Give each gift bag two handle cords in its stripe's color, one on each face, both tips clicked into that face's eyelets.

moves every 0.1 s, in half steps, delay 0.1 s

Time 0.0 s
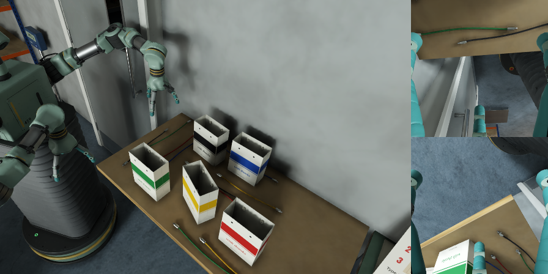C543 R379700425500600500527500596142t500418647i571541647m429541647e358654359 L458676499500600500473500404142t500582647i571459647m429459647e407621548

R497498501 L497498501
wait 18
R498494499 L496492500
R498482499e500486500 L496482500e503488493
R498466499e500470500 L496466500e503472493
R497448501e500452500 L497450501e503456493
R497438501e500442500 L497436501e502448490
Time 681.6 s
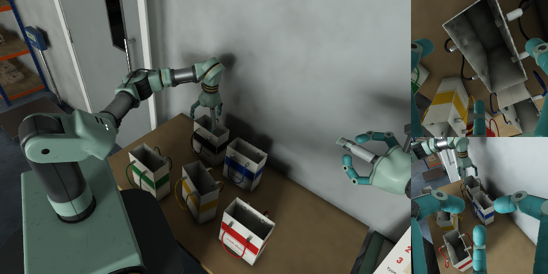C543 R585596356465529589583554515040t500472632i524514633m476514632e565619261 L513676472500600500570500572122t500569647i560465647m441466647e445630458

L506554496
L503568497t500495500i496502500m503502500
L499580497i495503500m504502500
L499582497t500495500m504502500
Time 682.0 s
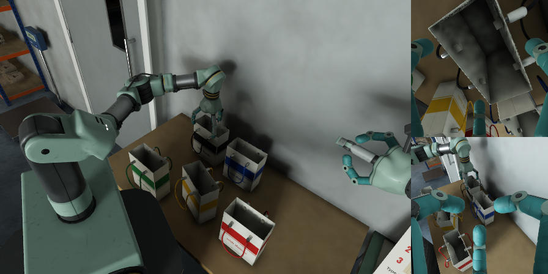C543 R585596356465529589583554515040t500472632i524514633m476514632e565619261 L515685472500600500570500571120t500568647i559466646m441466647e446635458

L497570497i495503500m504502500
L497550497i495503500m504502500
L497524497t500498500i495503500m504502500
L499508497t500497500i495503500m504502500
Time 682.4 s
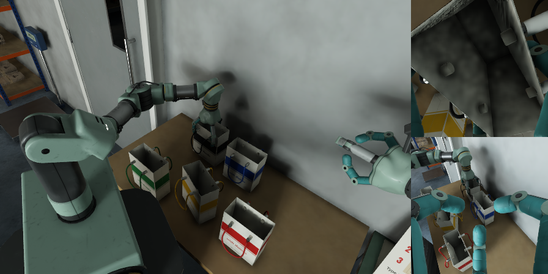C543 R585596356465529589583554515040t500472632i524514633m476514632e565619261 L515698472500600500570500571109t500563647i553469646m446469647e445642457

Lt500497500i495503500m504503500
Lt500496500i495503500m504503500
Lt500496500i499501500m504503500
Lt500501500m504503500
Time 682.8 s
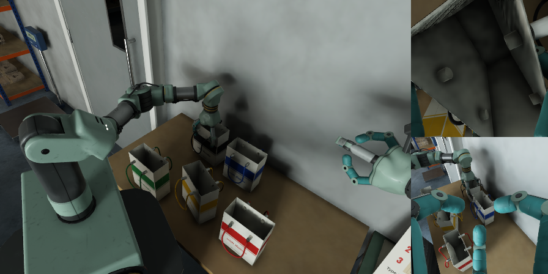C543 R585596356465529589583554515040t500472632i524514633m476514632e565619261 L515699472500600500570500571099t500561647i547472646m451472647e445643457

Li501500500m504503500
Lm504503500
Lm504503500
Lt500495500i497502500m502501500
Lt500490500i492505500m506504500
Lt500486500i487508499m511507499
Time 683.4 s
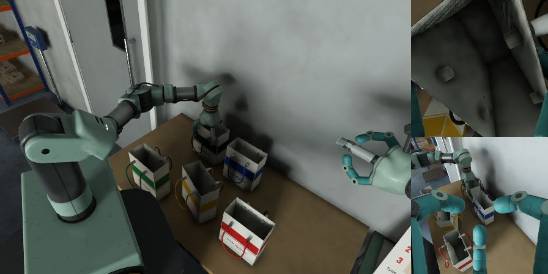C543 R585596356465529589583554515040t500472632i524514633m476514632e565619261 L515699472500600500570500571095t500561647i547473646m455474647e445643457

Lt500486500i487508499m512509499
L496490499t500484499i489509499m512510498
L496474499i493509499m508510498
L499450497t500486499i496509499
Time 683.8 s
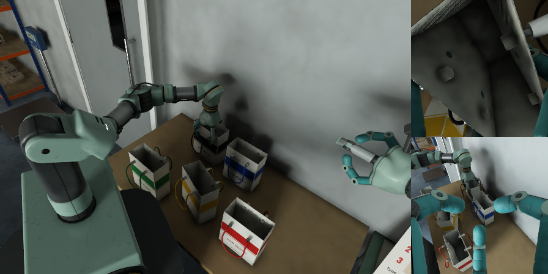C543 R585596356465529589583554515040t500472632i524514633m476514632e565619261 L515699472500600500570500571081t500557647i537475646m463476646e445643457

L499418497m505509499
L499390497
L497366497
L497354497i496507499m503508499
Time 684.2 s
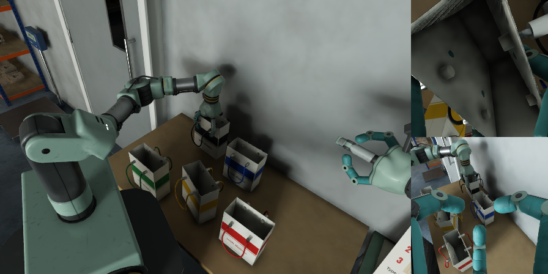C543 R585596356465529589583554515040t500472632i524514633m476514632e565619261 L515685472500600500570500571078t500554646i538478646m464478646e445636458

L499348497
L500346494500502500500
L507346483501510498500
L515346467500520494500
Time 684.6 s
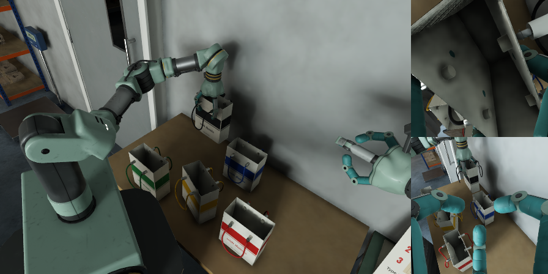C543 R585596356465529589583554515040t500472632i524514633m476514632e565619261 L515660472500600500571500571076t500553646i537479646m463479646e447621457

L530348441502538490500
L542352418503554486500
L552370398507566483500
L558392388507574481500
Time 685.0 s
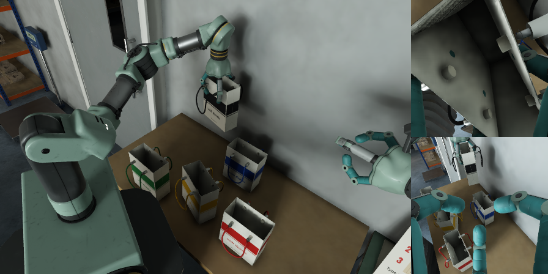C543 R585596356465529589583554515040t500472632i524514633m476514632e565619261 L521634462506600500585494552076t500553646i537479646m463479646e451604453

L560428382510576480500
L562456383513578479500
L561482385515576480500
L561494385516576481500t500489499i497506499m504507499
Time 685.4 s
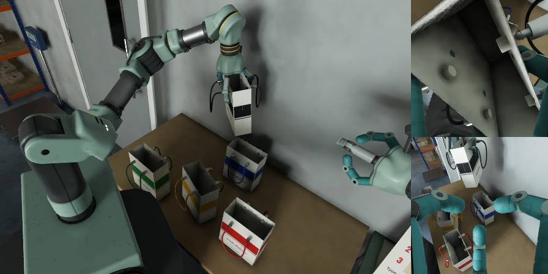C543 R585596356465529589583554515040t500472632i524514633m476514632e565619261 L532622442518598502598482509076t500553646i537479646m463480646e457596448

L561498385519576480500
L560498382521576480500e560516474
L560498382523576479500
L560498382525574480500
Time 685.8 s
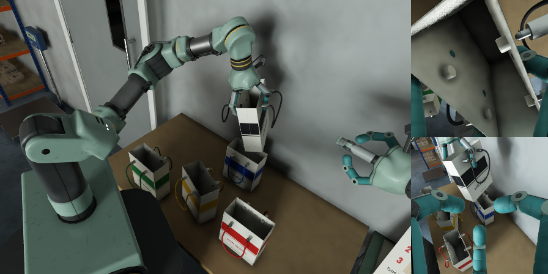C543 R585596356465529589583554515040t500472632i524514633m476514632e565619261 L543622422530595502589473462075t500552646i537479646m463480646e465597444

L561498385527572481500
L560494388527568481500
L555488395526558483500
L548482403521546485500
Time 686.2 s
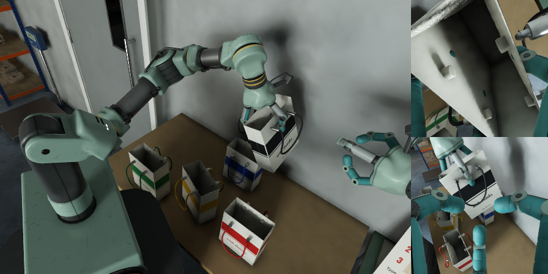C543 R585596356465529589583554515040t500472632i524514633m476514632e565619261 L555622402541591502561474425075t500552646i537479646m463480646e476598438

L541472415514530491500
L535464428509516495500
L527464444
L518470460
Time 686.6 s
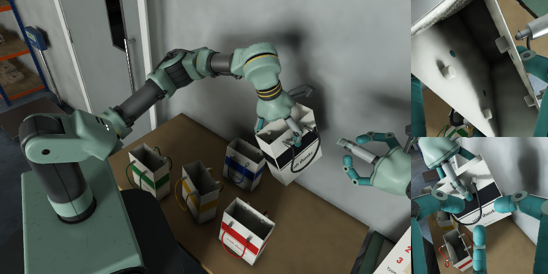C543 R585596356465529589583554515040t500472632i524514633m476514632e565619261 L563617387546589502545479413075t500552646i537479646m463480646e484594428

L507478477i498505499
L502486490498500499500
hold
L496496500
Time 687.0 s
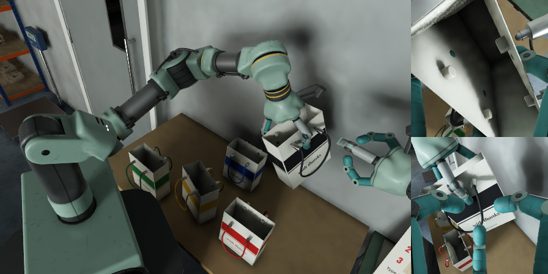C543 R585596355465529589583554515040t500472632i524514633m476514632e565619261 L565614383546589502545479413075t500552646i537479646m463480646e487590422

hold
hold
hold
hold
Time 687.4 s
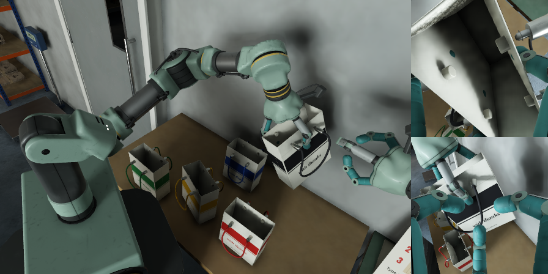C543 R585596356465529589583554515040t500472632i524514633m476514632e565619261 L565614383547588502545478413075t500552646i537479646m463480646e487590422

hold
L494498504
L493498506
hold
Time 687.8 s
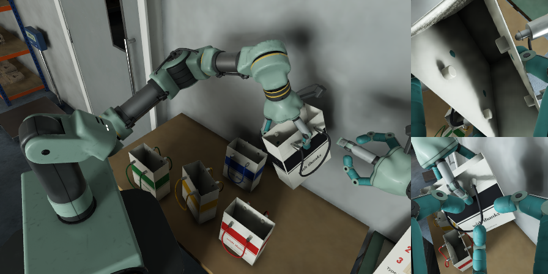C543 R585596355465529589583554515040t500472632i524514633m476514632e565619261 L565614383547588502545478413075t500552646i537479646m463480646e487590422

hold
hold
hold
R491498505
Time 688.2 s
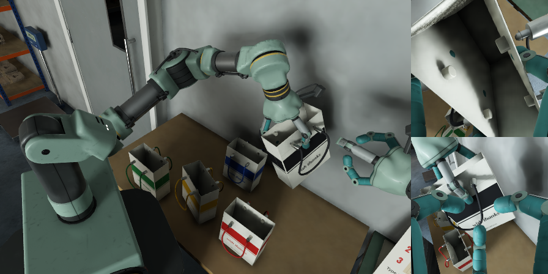C543 R585596356465529589583554515040t500472632i524514633m476514632e565619261 L565614383547588502545478413075t500552646i537479646m463480646e487590423

R488500513
R481504527 Li499506500
R476506538
R471508546
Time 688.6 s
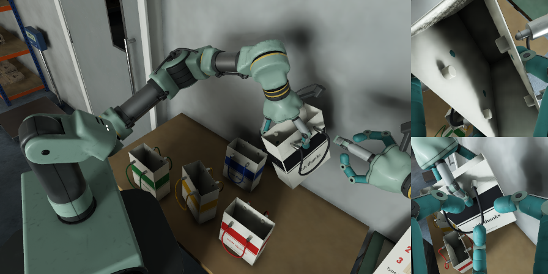C543 R583597358465529589583554515040t500472632i524514633m476514632e565619262 L565614383547589502545478413075t500552646i538479646m463480646e487590423

R470508548
R471508545500498500500
R475506535
R484502524
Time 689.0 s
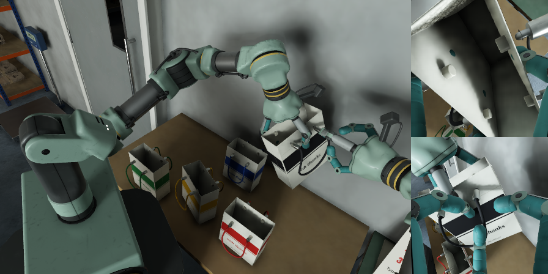C543 R579599366465529589583554516040t500472632i524514633m476514632e565621266 L565614384547589502545478413075t500552646i538480646m464480646e487590423

R488500513
hold
hold
hold
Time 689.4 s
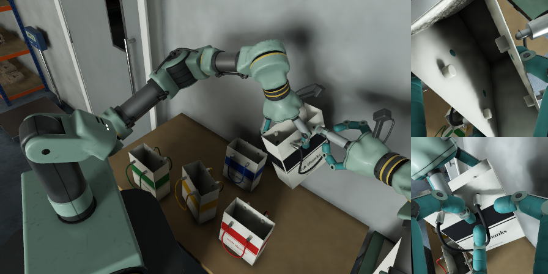C543 R578599368464529589583554516040t500472632i524514633m476514632e566621268 L565614383547588502545478413075t500552646i538480646m464480646e487590423

hold
hold
hold
R495498502
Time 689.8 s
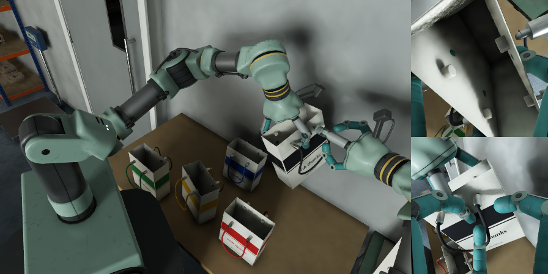C543 R578599368464529589583554516040t500472632i524514633m476514632e566621268 L565614383547588502545478413075t500552646i538480646m464480646e487590423

hold
hold
hold
hold
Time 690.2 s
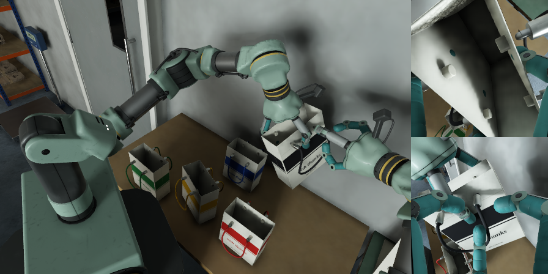C543 R578599368464529589583554516040t500472632i524514633m476514632e566621268 L565614383547588502545478413075t500552646i538480646m464480646e487590423

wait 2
R492498503
R490498509500502500500t500505500i496498500m503498500
R485500516500504500500m504497500
R484502519503506499500t500505500i495497500
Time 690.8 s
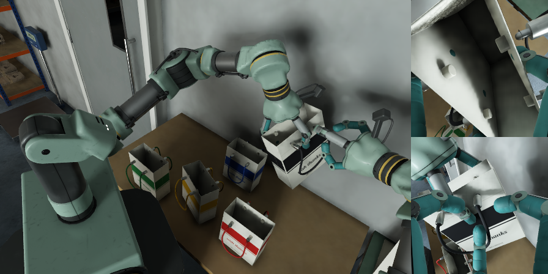C543 R578599369464529589583554516038t500473632i524514633m477514632e566622268 L565614383547589502545478413075t500552646i538480646m464480646e487590423

R484502519t500503500i495497500m504498500
R487502516503504499500t500503500i495497500m504498500
R489498511i495497500m504498500 Li498505499
Rt500503500i495497500m504498500
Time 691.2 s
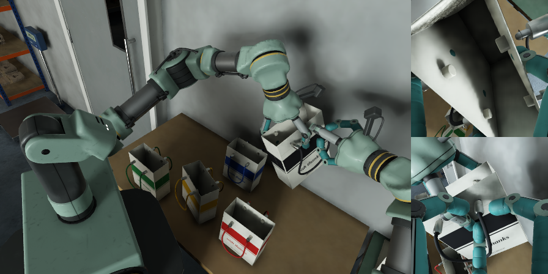C543 R576600372467528590583553514026t500478632i518510633m481511632e566623268 L565614383547588502545478413075t500552646i538480646m464480646e487590423

Rt500503500i495497499m504498500
Rt500504500i495497499m504498500
Rt500504500i496497500m504497500
Rt500504500i496498500m504497500
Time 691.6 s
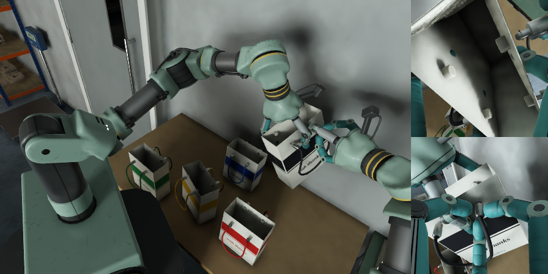C543 R575600373468528590584553514016t500482632i512507632m486508632e566623268 L565614383547589502545478413075t500552646i538480646m464480646e487590423

Rt500504500i501500500m504497500 L496496500t500492500i493503499m507503499
R496498500t500504500i501501500m501500500 Le507510499
Rt500505500m500501500 Lt500487499i489506498m510506498
Rt500505496i490494493m509495493 Lt500486499i491508498m509508498
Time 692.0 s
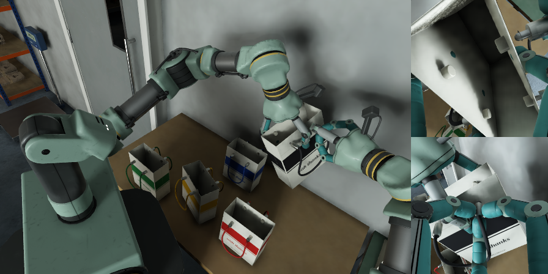C543 R575600373467528590584553514010t500487633i511506633m489506633e566623268 L565614383547588502545478413073t500551646i535479646m466479646e487590423

Rt500511491i481489485m518489485
Rt500515487i476486477m523486477
Rt500512490i481490483m518489484 Li494509498m507509498
Rt500510492i483492486m516491487
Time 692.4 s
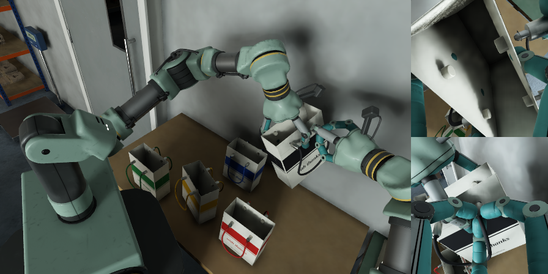C543 R575600373468528590584553514007t500488632i510505632m490506632e566623268 L565614383547588502545478413070t500550647i533479646m467479646e488591423

hold
hold
R495498502 L497496501500502500500m506509498
R493498506 L497496503503504499500
R491500511 L497496503504506500500
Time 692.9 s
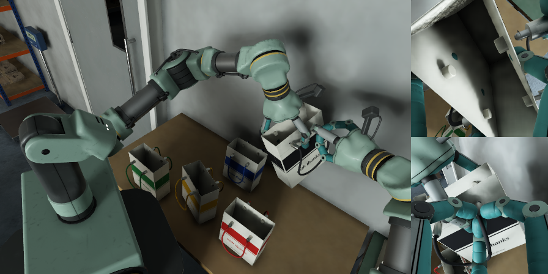C543 R575600373468528590584553514007t500488632i510505632m490506632e566623268 L565614383546589502544478413069t500550647i533480646m467480646e487591423

R487500516 L498496506506510500500
R485502522t500512490i481491484m518490485 L498496506508512501500i496509498m505509498
R482504523t500514488i479490481m520489482 L499494504508514501500
R481506527t500515487i477488479m522488480 L499494502509514499500
